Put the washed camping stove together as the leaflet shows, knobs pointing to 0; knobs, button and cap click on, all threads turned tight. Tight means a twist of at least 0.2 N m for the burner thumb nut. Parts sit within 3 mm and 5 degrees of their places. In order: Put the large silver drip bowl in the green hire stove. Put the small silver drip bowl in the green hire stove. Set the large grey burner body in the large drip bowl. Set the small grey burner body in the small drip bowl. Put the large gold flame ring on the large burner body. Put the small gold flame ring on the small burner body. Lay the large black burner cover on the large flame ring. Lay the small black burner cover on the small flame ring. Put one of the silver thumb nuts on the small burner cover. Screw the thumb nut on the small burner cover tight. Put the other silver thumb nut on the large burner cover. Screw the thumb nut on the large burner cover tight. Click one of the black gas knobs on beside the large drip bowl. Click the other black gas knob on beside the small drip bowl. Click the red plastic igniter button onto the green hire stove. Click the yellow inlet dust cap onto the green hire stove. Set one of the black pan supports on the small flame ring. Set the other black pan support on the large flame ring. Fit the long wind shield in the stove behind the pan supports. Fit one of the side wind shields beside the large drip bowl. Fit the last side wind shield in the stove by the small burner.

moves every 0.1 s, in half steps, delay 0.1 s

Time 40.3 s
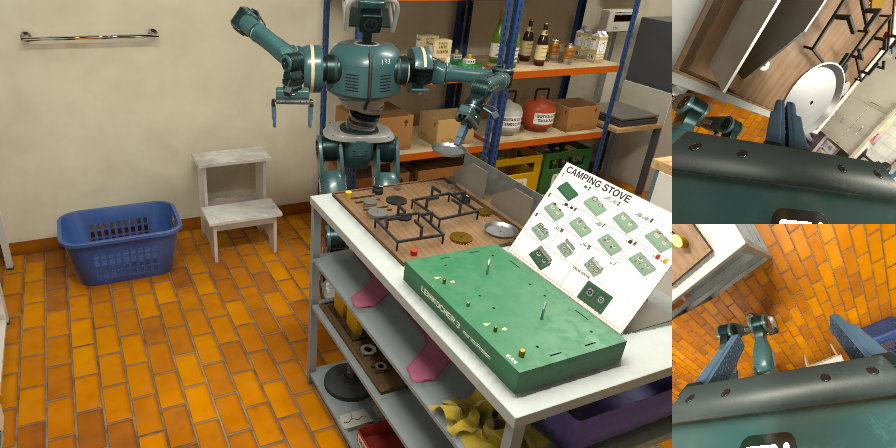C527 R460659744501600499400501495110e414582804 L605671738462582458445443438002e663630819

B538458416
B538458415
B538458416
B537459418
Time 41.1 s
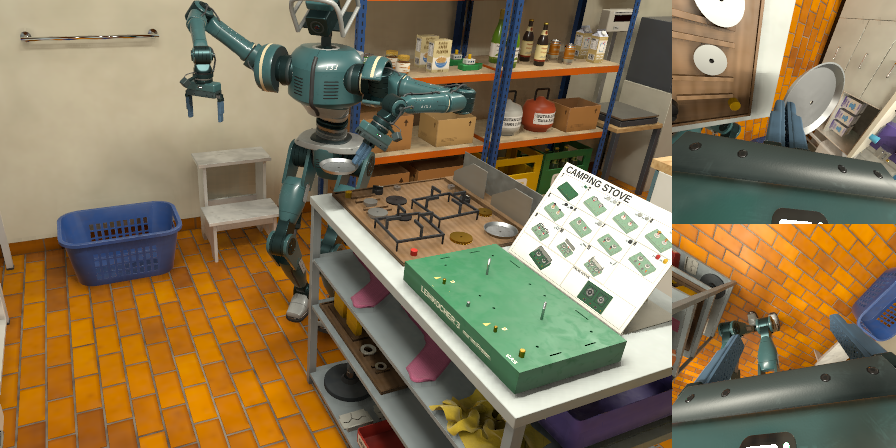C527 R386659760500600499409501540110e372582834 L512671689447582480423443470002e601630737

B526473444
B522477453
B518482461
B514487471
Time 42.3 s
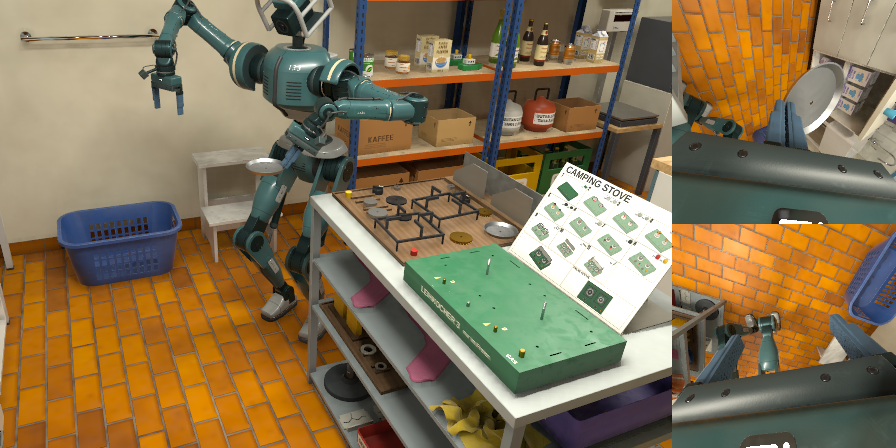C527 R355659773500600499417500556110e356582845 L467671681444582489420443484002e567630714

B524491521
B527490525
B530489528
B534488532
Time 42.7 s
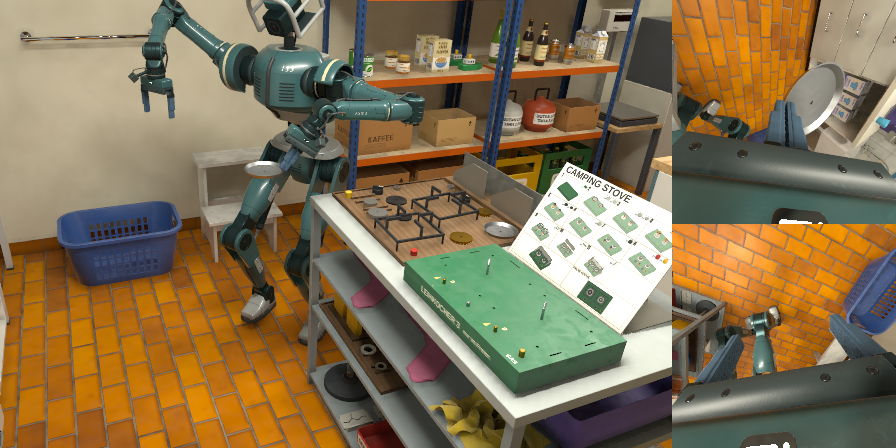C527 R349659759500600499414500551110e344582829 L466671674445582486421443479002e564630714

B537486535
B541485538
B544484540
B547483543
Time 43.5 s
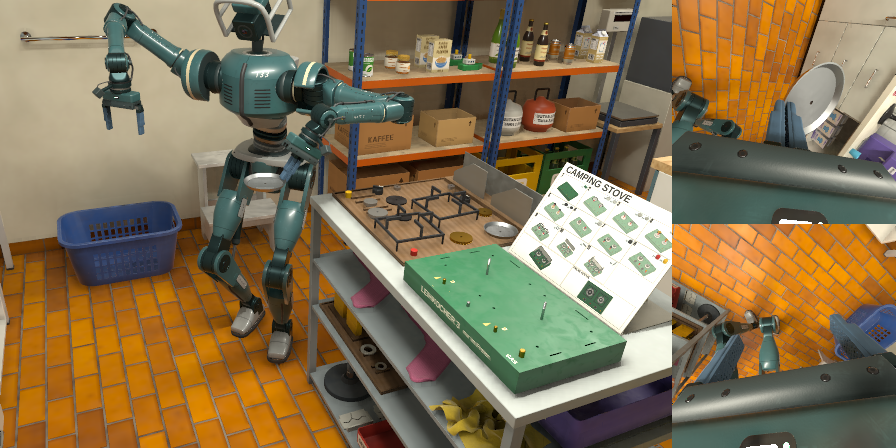C527 R335659706500600499404500529110e313582771 L469670651450582473428443461002e555630713

B561479556
B563478558
B565477560
B567477562
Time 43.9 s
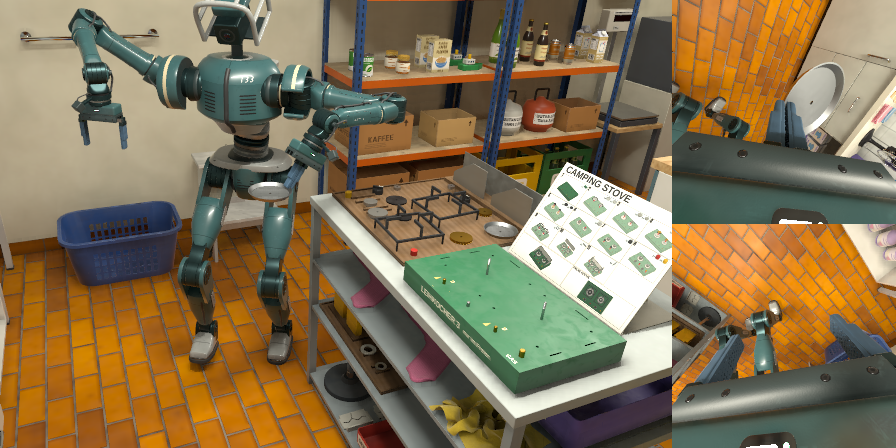C527 R333659668500600499401500513110e300582728 L474671636455582465435443450002e548630711

B569477563
B571477564
B572476566
B572476567
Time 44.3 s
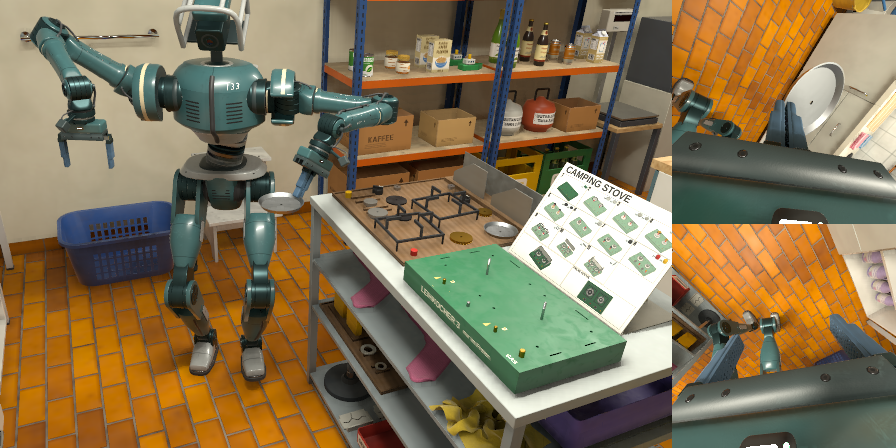C527 R338659625501600499400500494110e295582677 L483670620462582457446443439002e542630707

B573475568
B575475568
B576475569
B576475569
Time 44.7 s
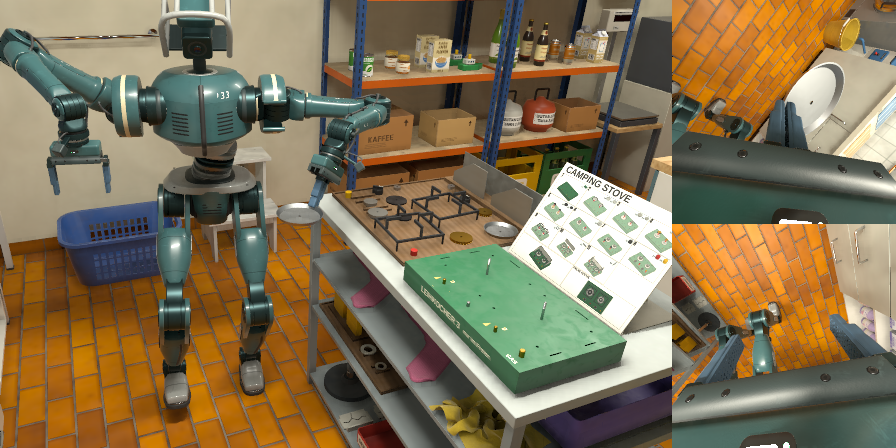C527 R352659582501600499403500475110e300582624 L495670605471582451459443429002e536630702

B575475569
B575475569
B575475569
B574475568
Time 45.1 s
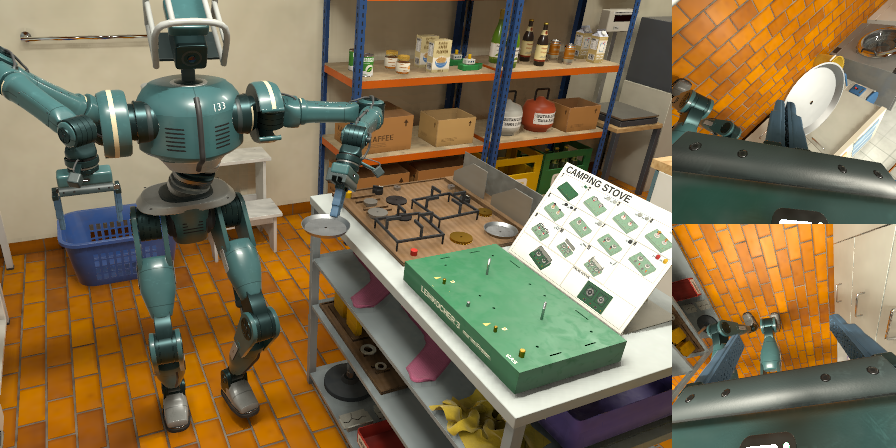C527 R375659541501600500410500456110e315582572 L510670593482582446474443422002e531630696

B573475567
B573475567
B572476566
B571476565
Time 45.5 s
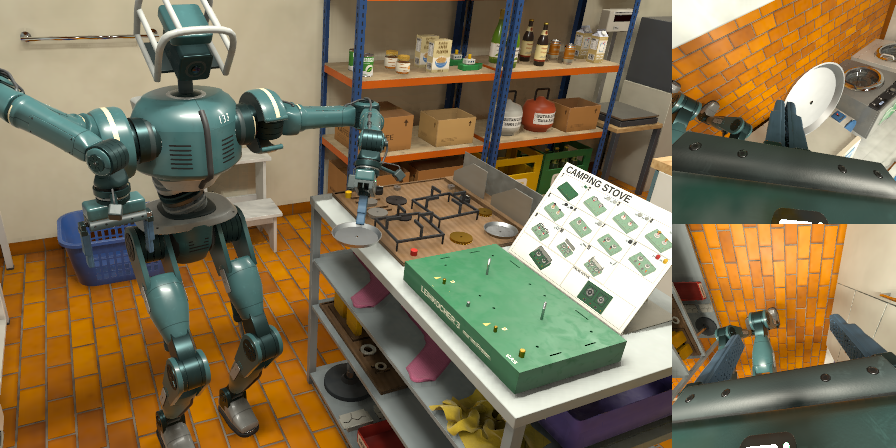C527 R404659507501600500421500439110e340582526 L527670584493582443490443419002e527630689

B569477563
B567477562
B565478560
B563478558
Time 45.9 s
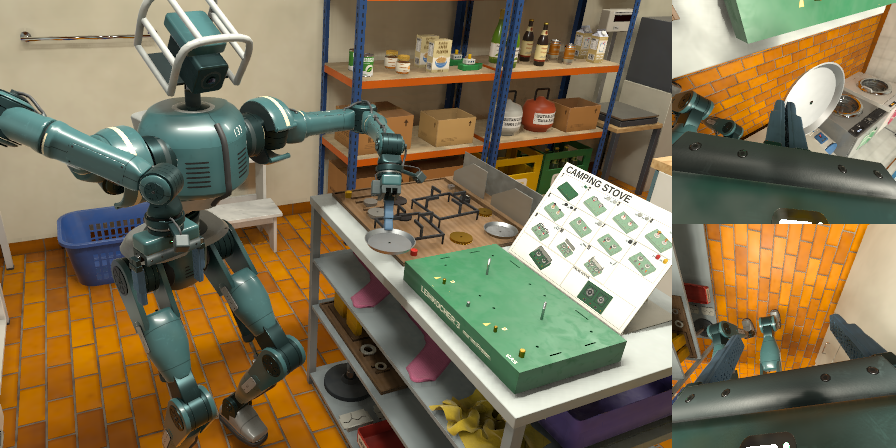C527 R438659481501600500433500426110e370582488 L545671579503582443505443418002e525630682

B561479556
B559479554
B556480552
B553481550
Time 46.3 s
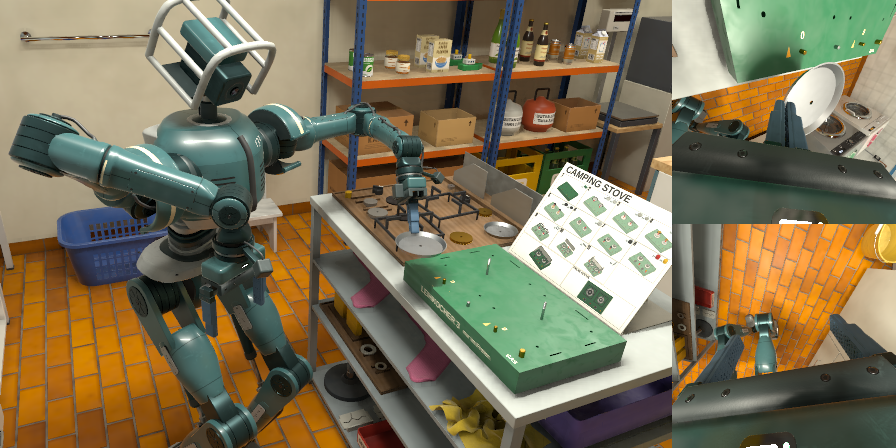C527 R471659463501600500446500416110e402582459 L560671577512582444518443420002e524630676

B551482547
B548483544
B544484541
B541485538
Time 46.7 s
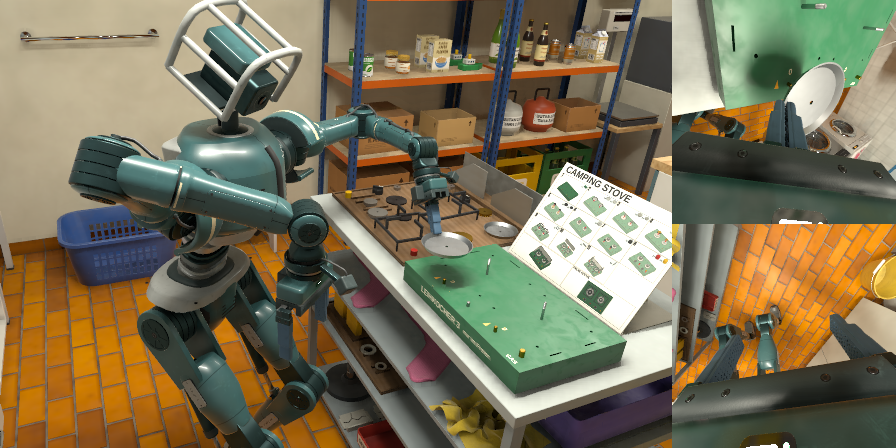C527 R500659452501600500458500409110e431582440 L574671577519582446528443423002e524630671

B538486535
B535487532
B531488529
B527489526
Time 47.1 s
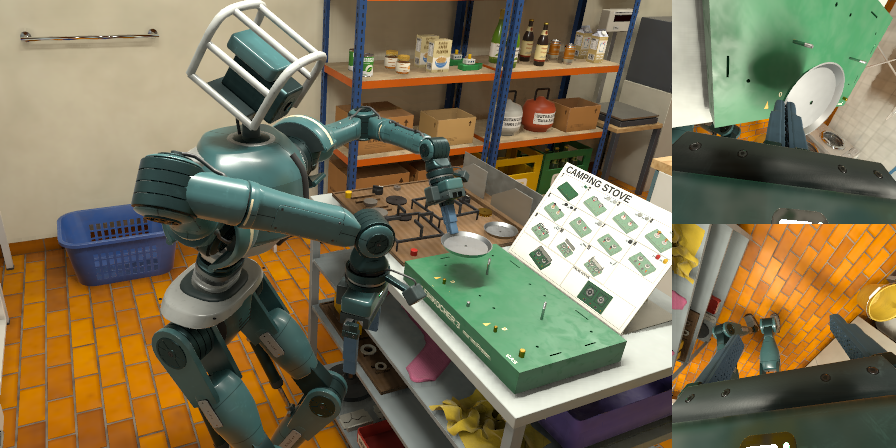C527 R522659447501600500467500406110e454582429 L583671579525582448536443426002e525630667

B524491522
B520492519
B516494515
B512495512
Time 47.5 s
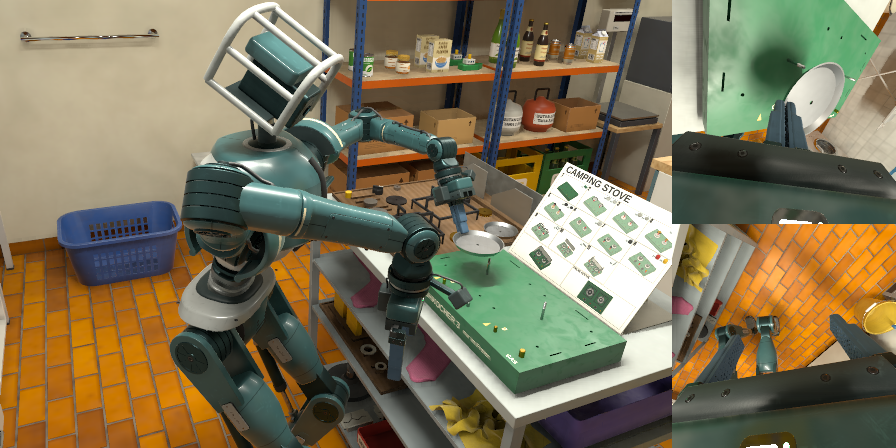C527 R537659445501600500473500404110e468582423 L589671580528582450540443429002e525630665

B509497508
B505498504
hold
B501500501
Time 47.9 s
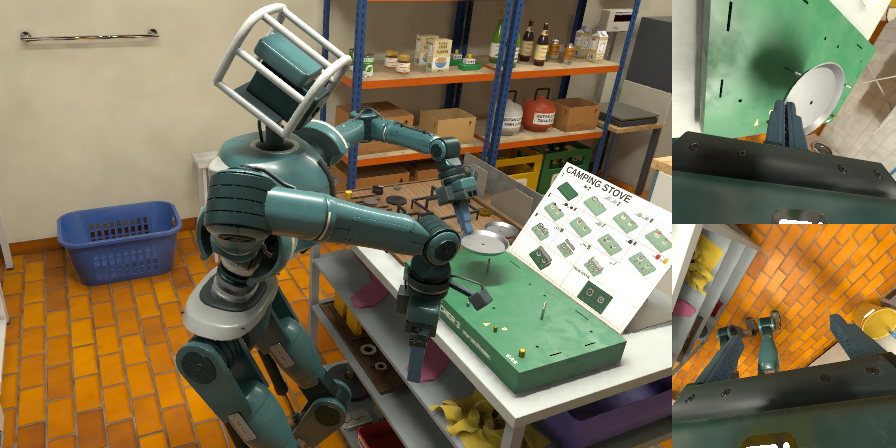C527 R541659444501600500475500403110e472582421 L591671581529582451542443429002e526630664

B501499502
B503499502
B504498503
B505498504
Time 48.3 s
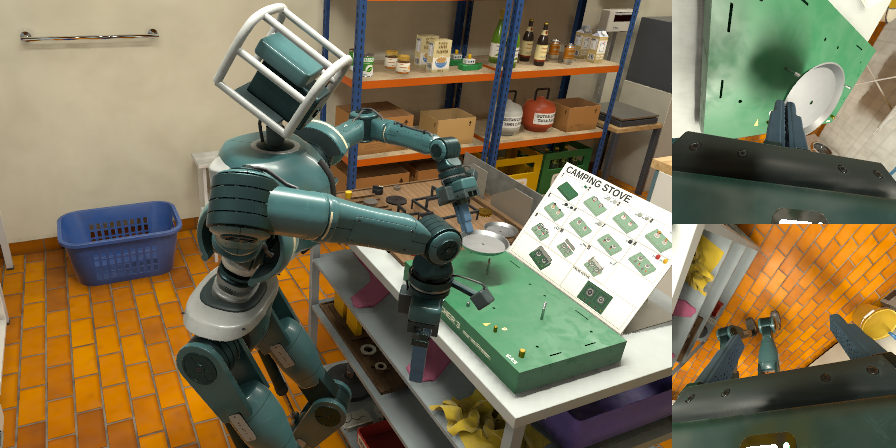C527 R542659444501600500475501403110e474582421 L591670581529582451542443430002e526630664

B505498505
B506498505
B506498506
B507497507
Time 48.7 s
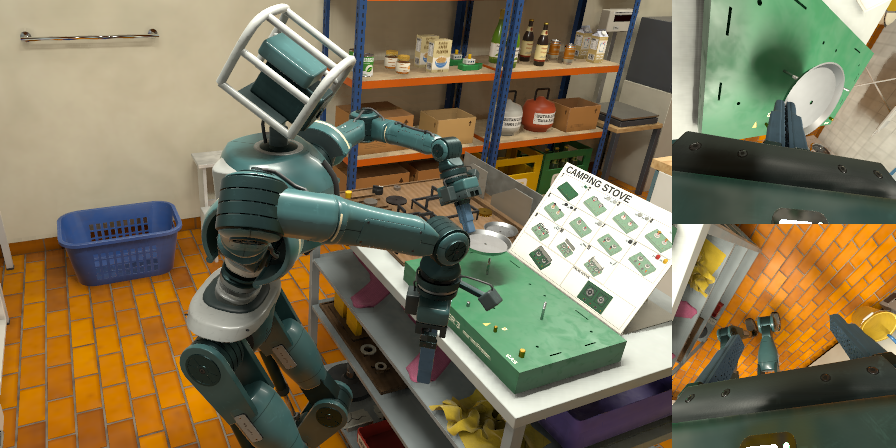C527 R546659444501600500477500403110e478582419 L593671581530582451543443430002e526630663

B508497508
B509496508
B509496508
B509496509
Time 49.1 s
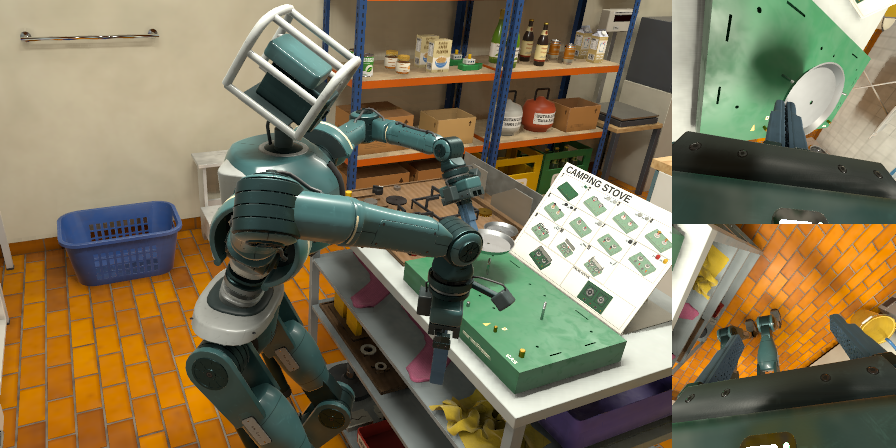C527 R551659443501600500479500402110e484582417 L595671582531582452545443431002e526630662

B510496509
B510496510
B510496510
B510496510
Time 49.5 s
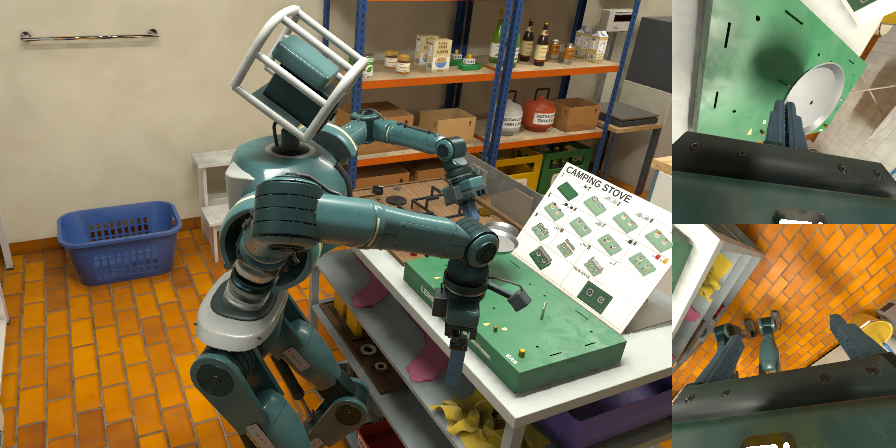C527 R557659443501600500482500402110e491582415 L597671583532582453547443432002e526630662

B511496509
B511496509
B510496510
B510496510
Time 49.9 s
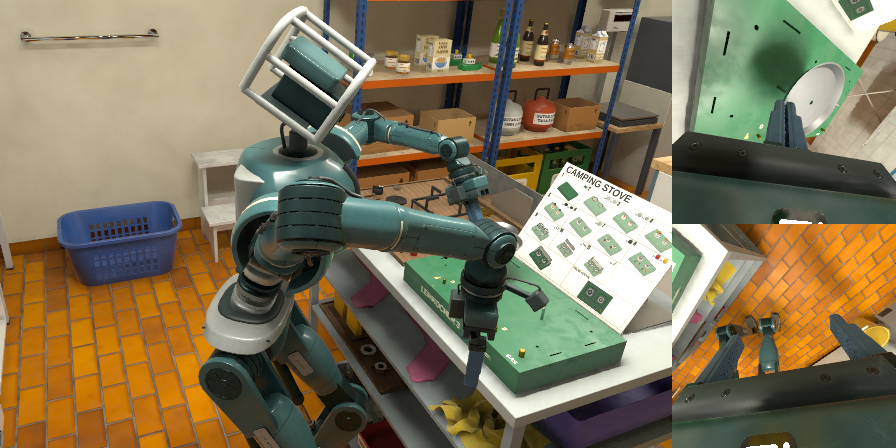C527 R564659443501600500484500401110e498582413 L600671583533582454548443434002e527630660

B510496509
B510496509
B509497509
B508497508
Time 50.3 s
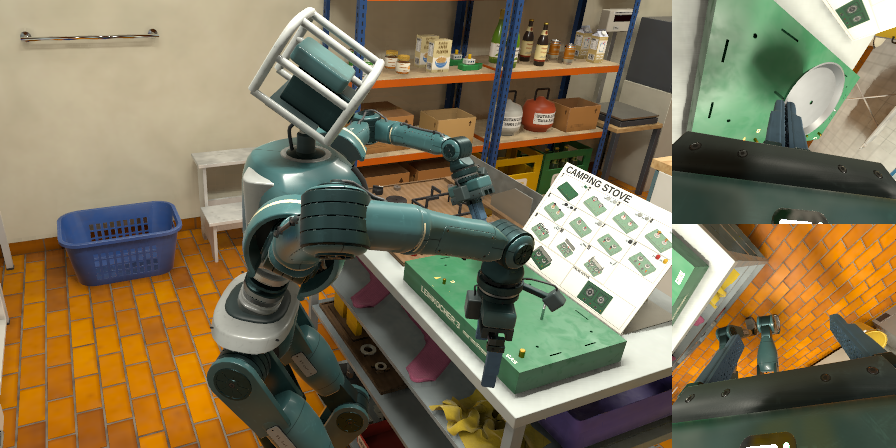C527 R570659443501600500487500401110e505582412 L602671585535582455550443435002e527630660

B508497507
B507497507
L500500498 B507497506
B506497505
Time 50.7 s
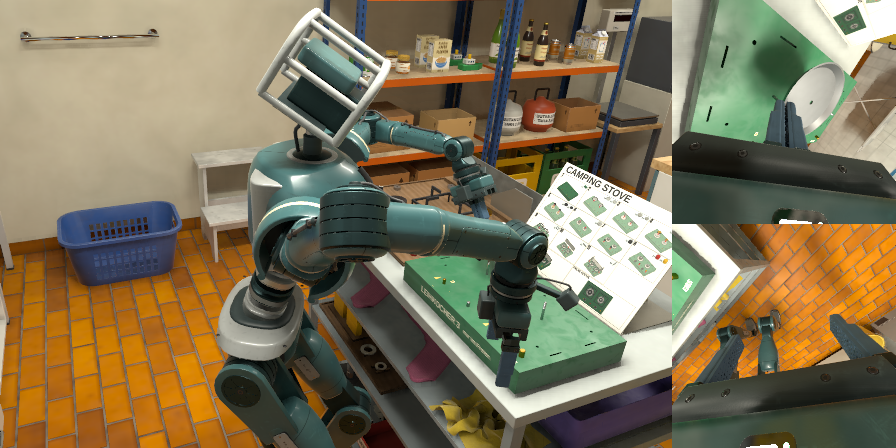C527 R575659443501600500489501401110e510582411 L604671585536582455552443436002e527630659

B505498505
B504499504
B504499503
B503499502
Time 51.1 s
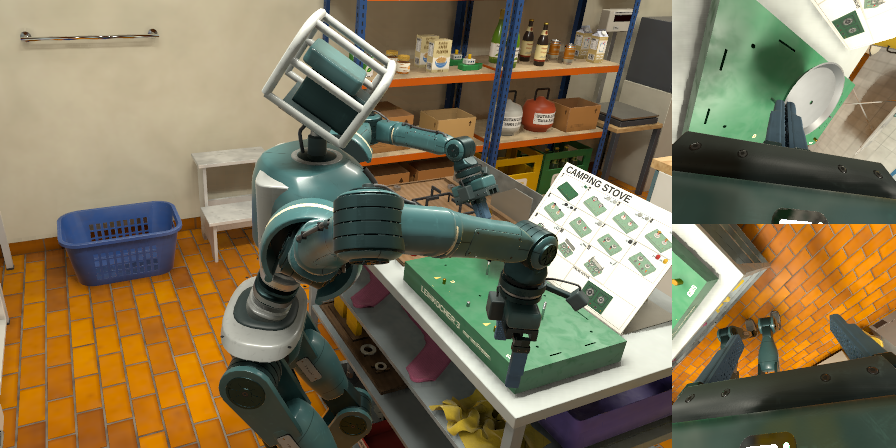C527 R578659444501600500490500400110e513582410 L605671586536582456552443437002e528630658

B502499502
hold
hold
hold
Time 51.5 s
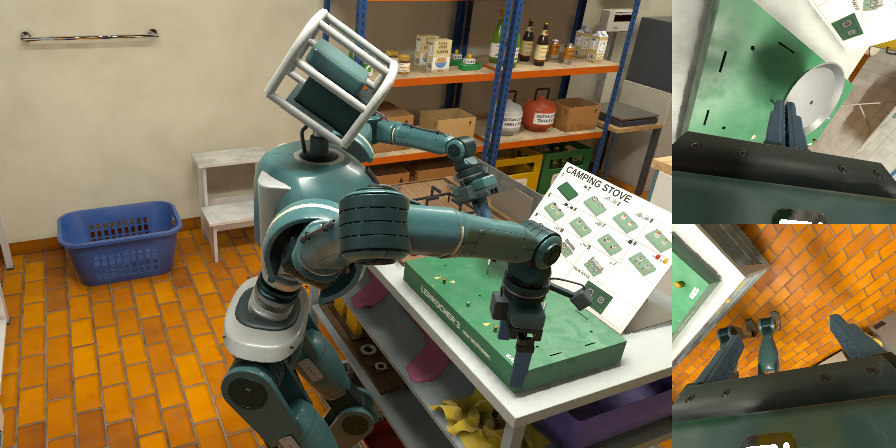C527 R579659444501600500491500400110e514582410 L606671586536582456553443437002e528630658

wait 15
L487504494500504500500
L471508487500506500500
L458516482500508500500
L455522480500510500500
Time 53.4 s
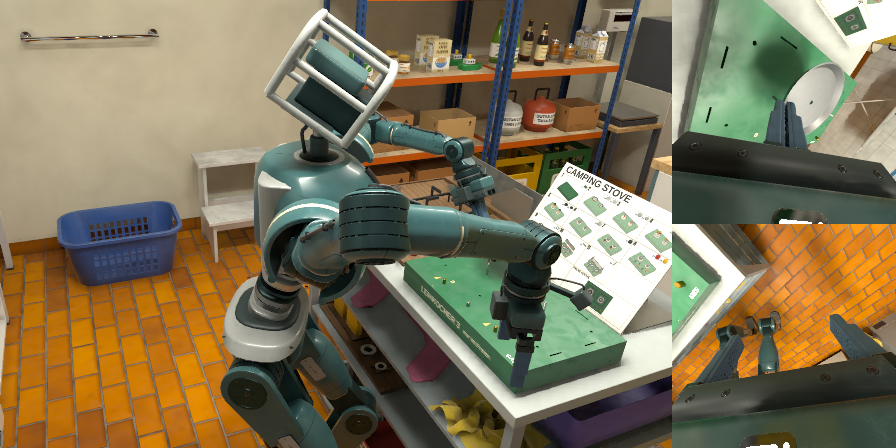C527 R579659444501600500491500400110e514582410 L602672584535582455551443436002e526630659

L469526486500508500500
L484528491
L493520497
hold
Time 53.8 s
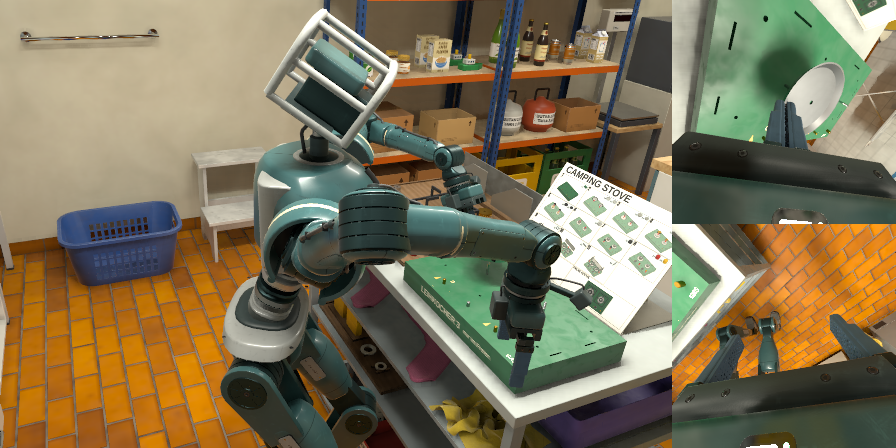C527 R579659444501600500491500400110e514582410 L596677582533582454548443433002e524630659

hold
hold
L502502500
L502506502
L500510502
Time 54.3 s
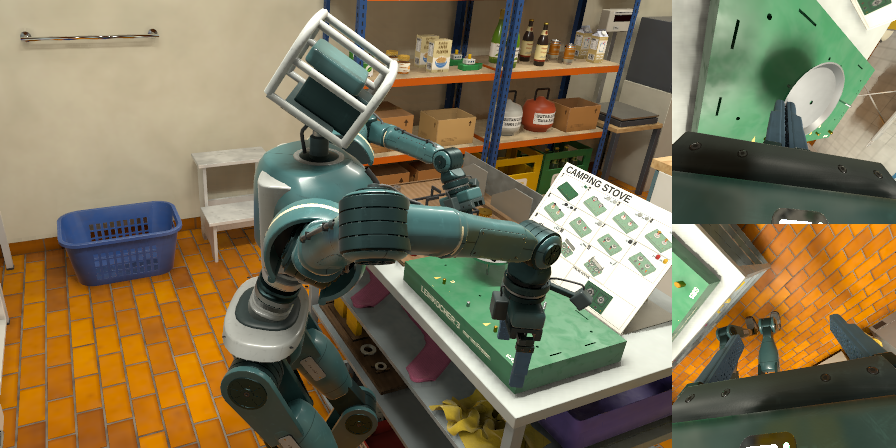C527 R579659444501600500491500400110e514582410 L596678582533582454548443433002e524630659

L500510502
L500512500
L500516500
L500524500
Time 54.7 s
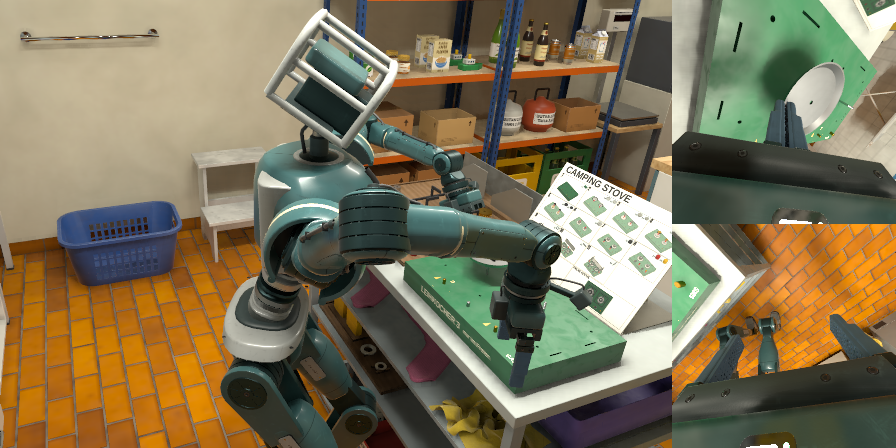C527 R579659444501600500491500400110e514582410 L596681582533582454548443433002e524631659

L500532500
L500538500
L500536500
L500534500
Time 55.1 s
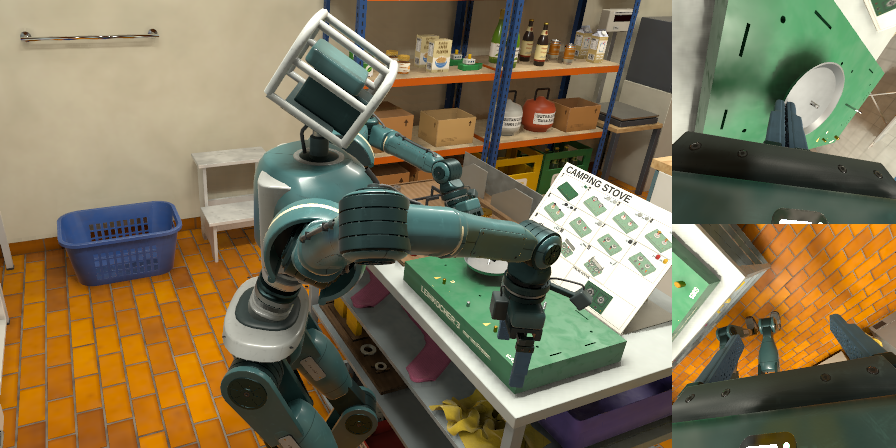C527 R579659444501600500491500400110e514582410 L596687582533582454548443433002e524632659

L498530500
L498518500
hold
L500500500
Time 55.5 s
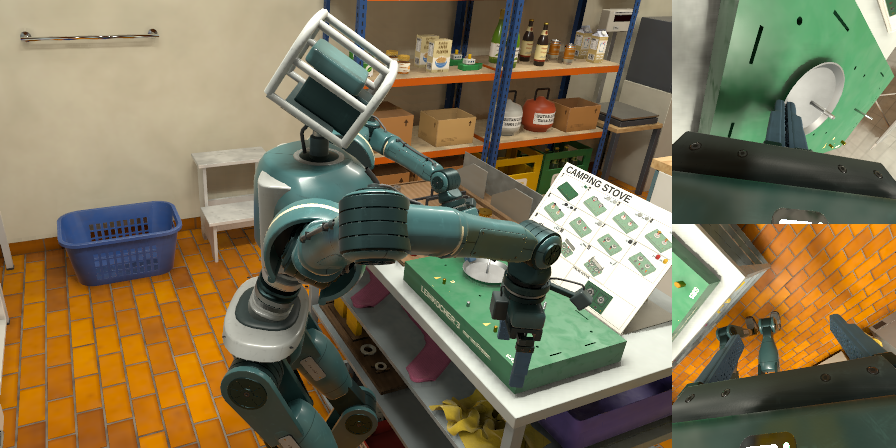C527 R579659444501600500491500400110e514582410 L596692582533582454548443433002e525633659

hold
L500500500500500500511
hold
hold
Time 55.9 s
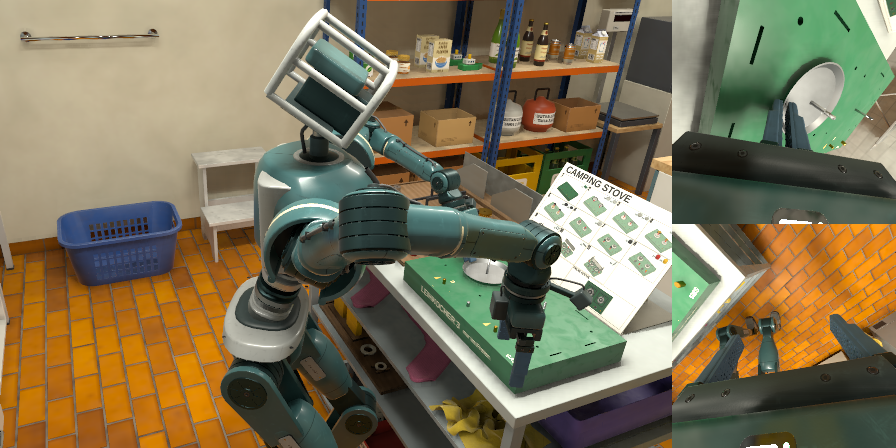C527 R579659444501600500491501400110e514582410 L597692582534582454548443433012e525633659

hold
L497500505
L492486512
L487466519
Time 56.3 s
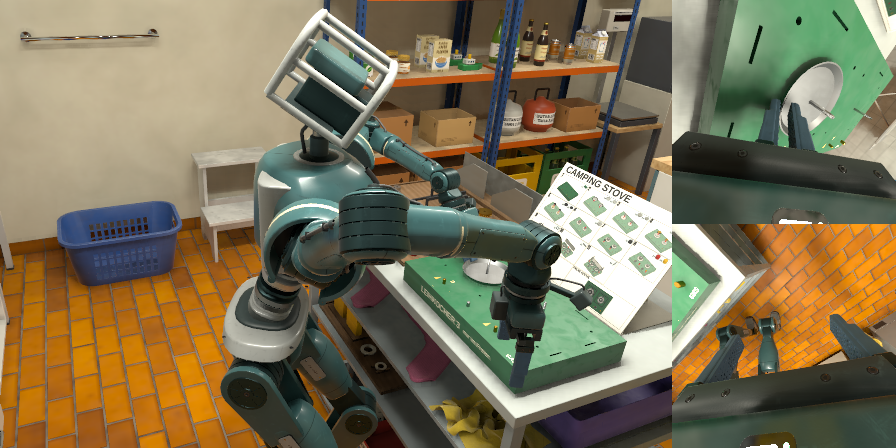C527 R579659444501600500491500400110e514582410 L596691583533582454548443433013e524632659

L489442518
L494430520502498500500
L509440537502484502500
L523464557500470502500
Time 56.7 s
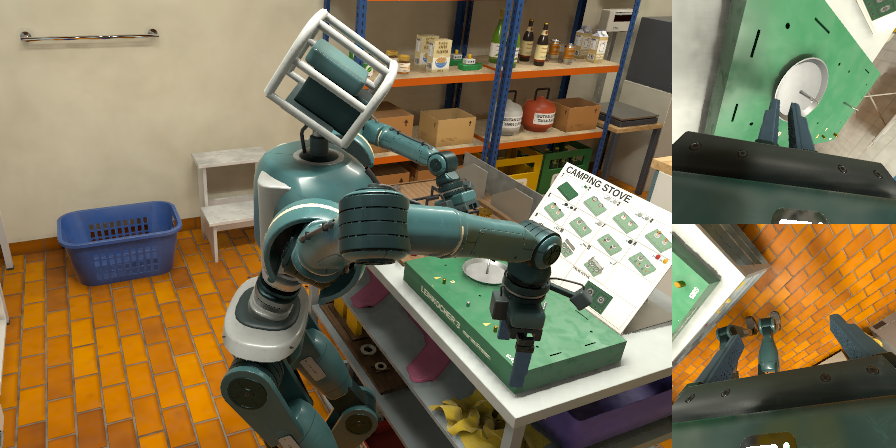C527 R579659444501600500491501400110e514582410 L595679588535583456551444435013e518628660

L532484571498464500500
L531496576500462500500
L531500576500462500500
L531500574500462500500
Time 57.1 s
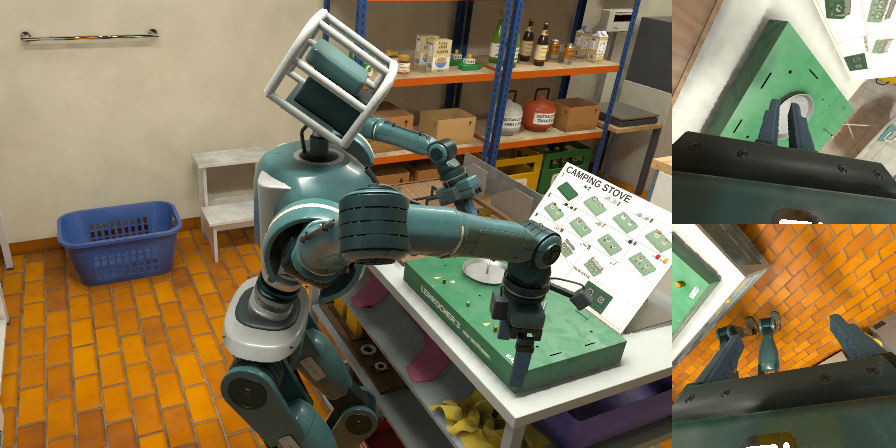C527 R579659444501600500491500400110e514582410 L601677603545583466567444451013e512626661

L531500576502462500500
L531500576502460500500
L529500576500460500500
L529500576500462500500
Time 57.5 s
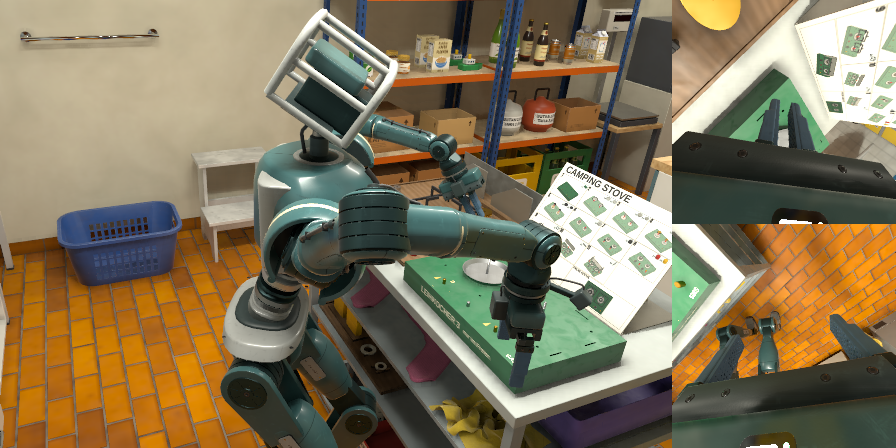C527 R579659444501600500491501400110e514582410 L608677619553583480578444472013e510625661

L529500578502462502500
L529500576502462502500
L529504576500462500500
L527510576500462500500
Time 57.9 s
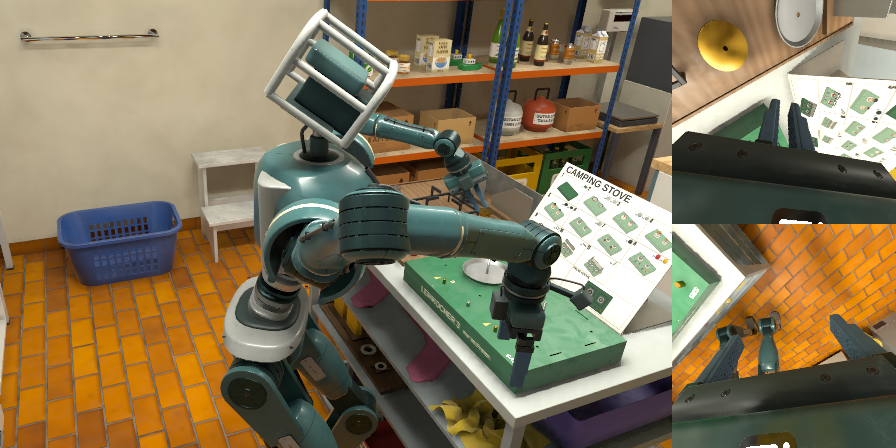C527 R579659444501600500491501400110e514582410 L614677635555583495583444494013e512625661

L527524576502462500500
L524540573502462500500
L520566559500470500500
L514586542500478500500
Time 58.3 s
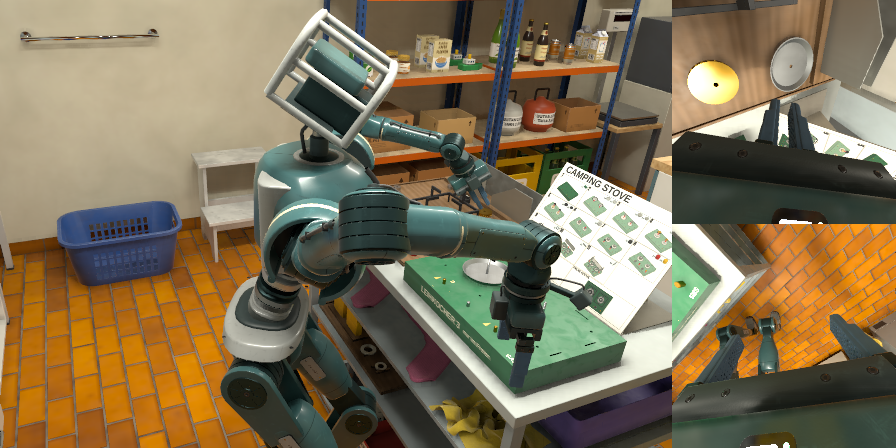C527 R579659444501600500491501400110e514582410 L619685650554583510582445515013e516628661

L508582521
L502562508502496500500
L498532500
L498512498
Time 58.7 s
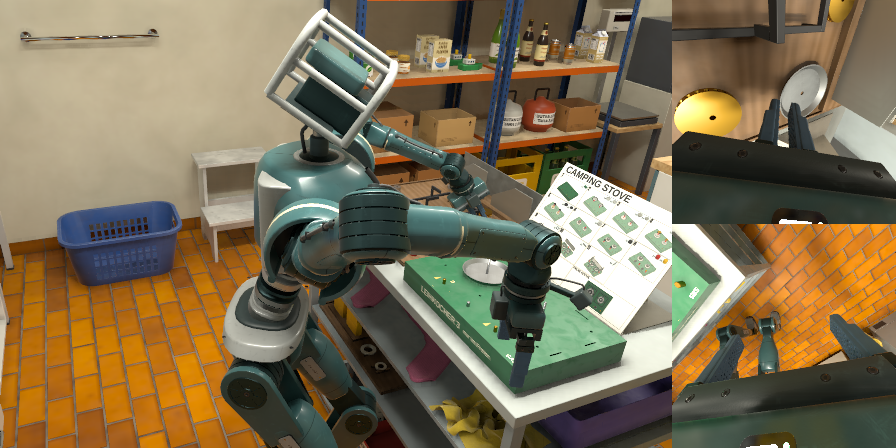C527 R579659444501600500491500400110e514582410 L620698653554583513581445519013e519630660

hold
hold
L510512500
L518524501
L523530502
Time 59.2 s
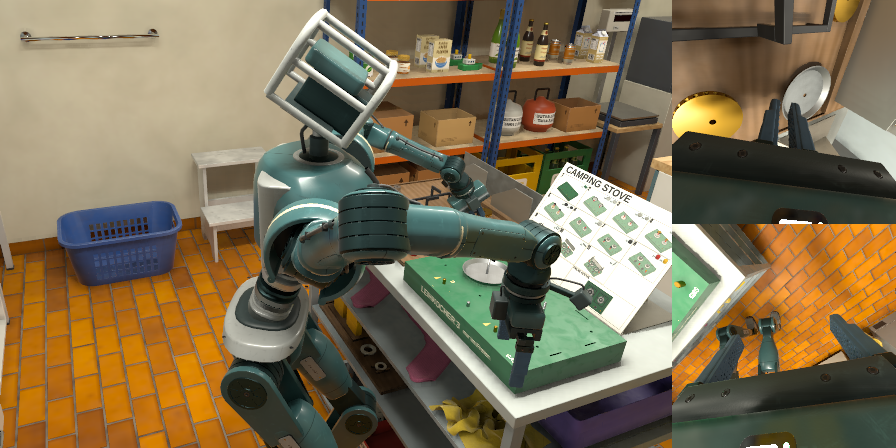C527 R579659444501600500491500400110e514582410 L621701652554583513581444519013e522632660

L519528504
L515524503
L513520502
L509512502
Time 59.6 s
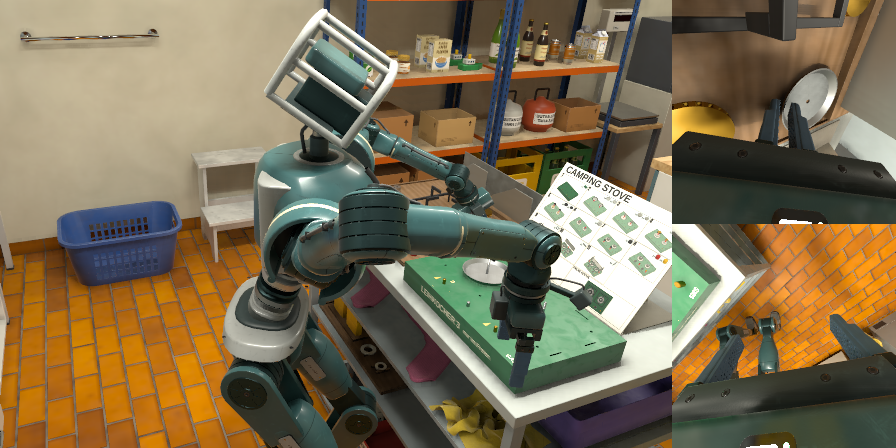C527 R579659444501600500491501400110e514582410 L625705653554583513581444519013e525635659

hold
hold
L505510503500500500487
hold
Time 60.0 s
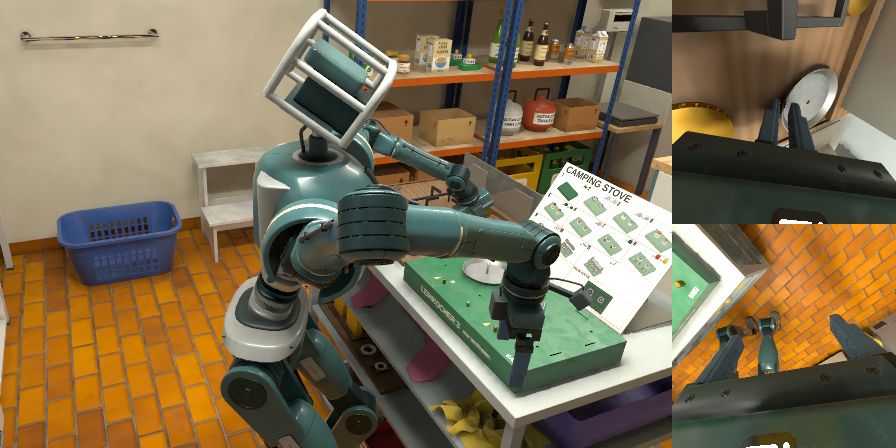C527 R578659443501600500491501400110e514582410 L625706653554583513581445519009e525635659

hold
hold
L500502500
L500482500
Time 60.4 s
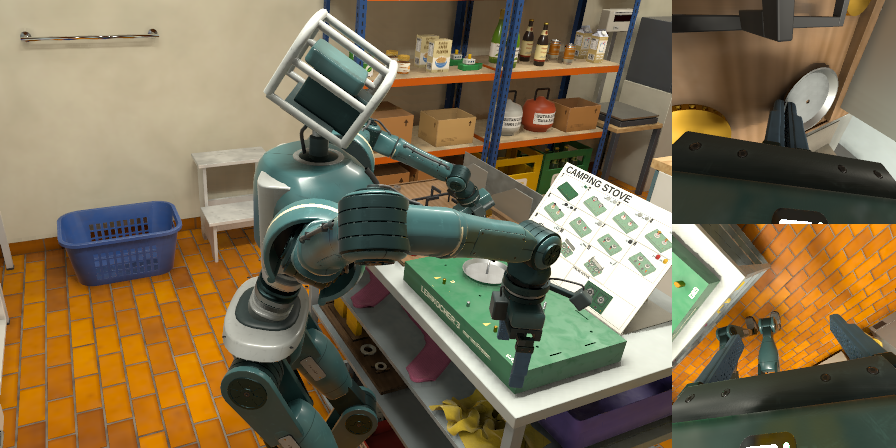C527 R579659443501600500491501400110e514582410 L625706653554583513581444519003e526635658

L502454500
L502420500
L498402498
L491396487500502498500
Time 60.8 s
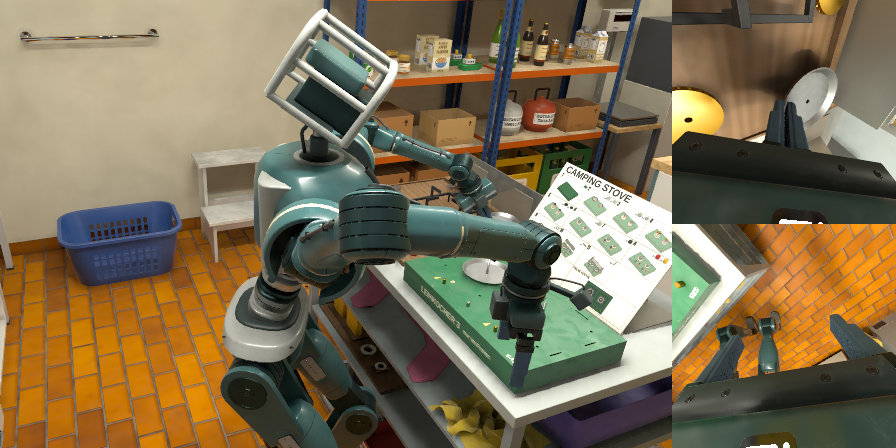C527 R579659444501600500491500400110e514582410 L625692653554583513581445519003e523632659

L480404471500508500500
L463430444500514500500
L448458422500518500500
L445482407500522500500
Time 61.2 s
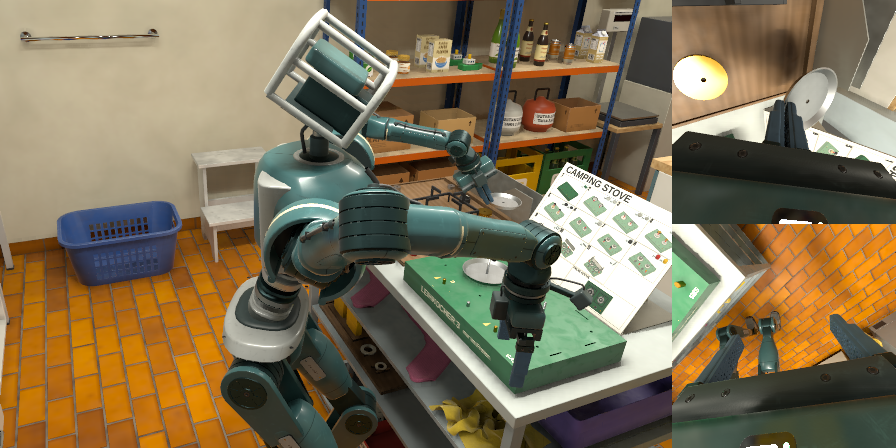C527 R579659444501600500491500400110e514582410 L618677643555583509582444512003e516627661

L452494399498524500500
L465500393498526500500
L480500386498528500500
L494500383500528500500
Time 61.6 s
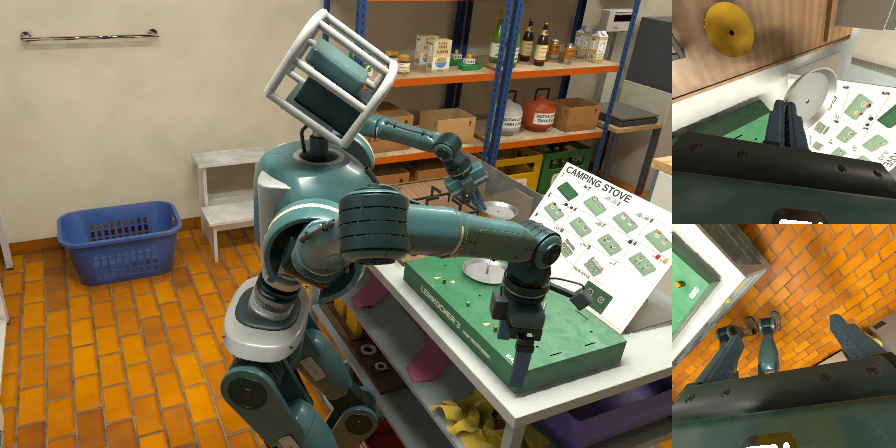C527 R579659444501600500491500400110e514582410 L611676621556583498583444497003e515627661

L504500383500528500500
L509500386498526500500
L511500386498526500500e575528479
L511498386500526498500
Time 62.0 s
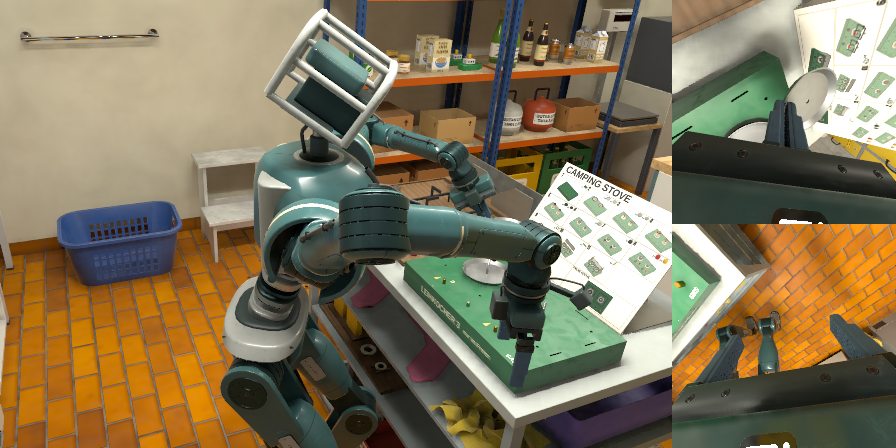C527 R579659444501600500491500400110e514582410 L612676597554583487581444482003e529633658

L511496386500528498500
L509498386498528500500
L509498386498526500500
L509498386500526498500
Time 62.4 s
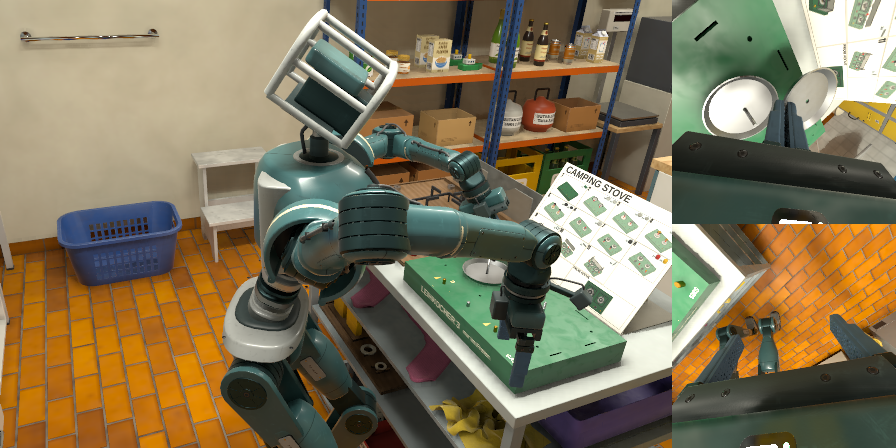C527 R579659444501600500491500400110e514582410 L614675573551583477576444466003e546639649

L509498386500526498500
L509498386500526498500e573516435
L509498386500526498500e570510429
L507500391500526500500e562508431
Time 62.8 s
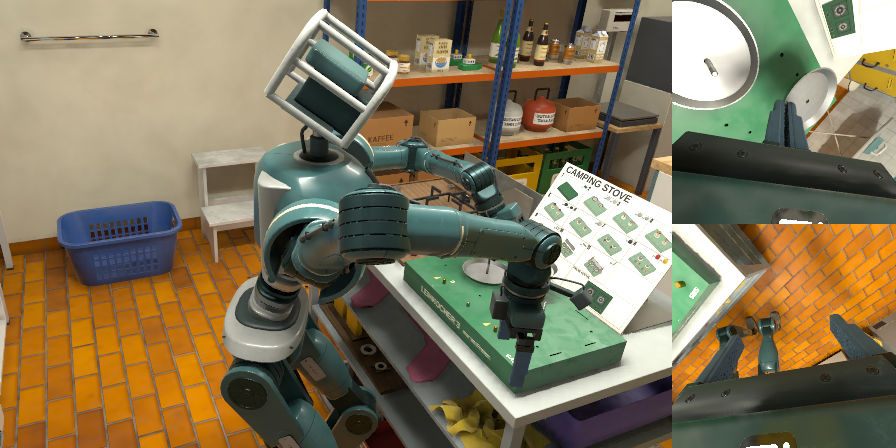C527 R579659444501600500491500400110e514582410 L616675549546582468567443452003e562643635

L507502399498524500500
L506510424498518498500
L503518453500512498500
L500516480
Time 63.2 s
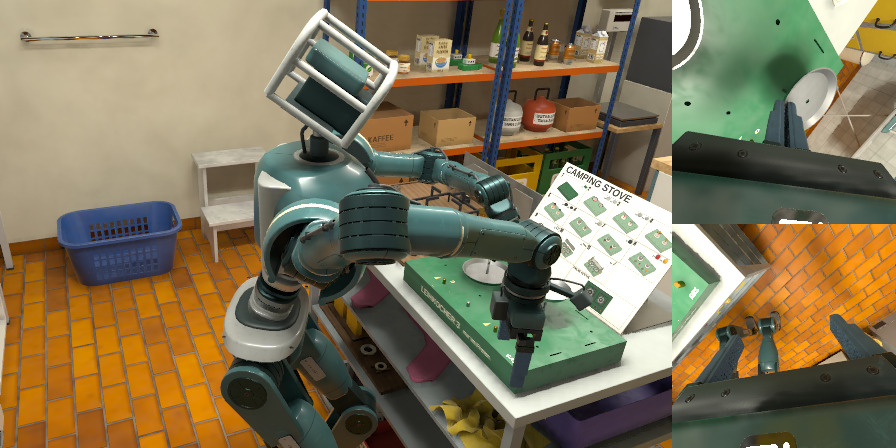C527 R579659444501600500491500400110e514582410 L617677532542582461560443444003e570645624

hold
L500500500
hold
L500500500
L498504498
L497506496
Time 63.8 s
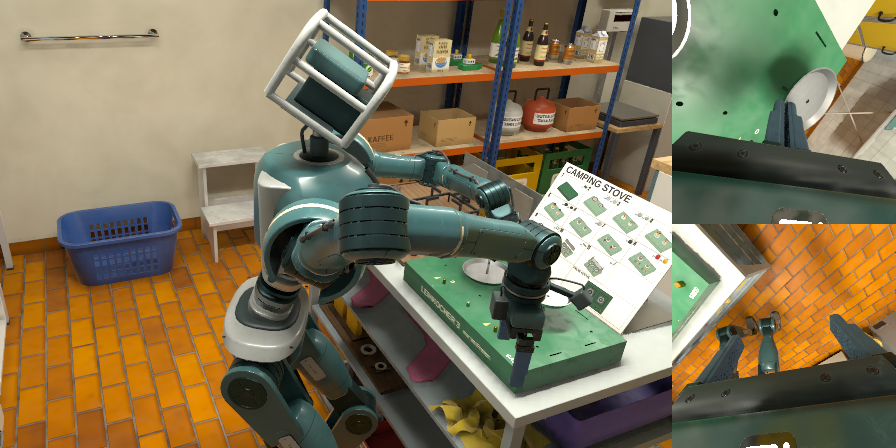C527 R579659444501600500491500400110e514582410 L616678532542582461560443444003e570646623

L495508497
L495508497
hold
hold
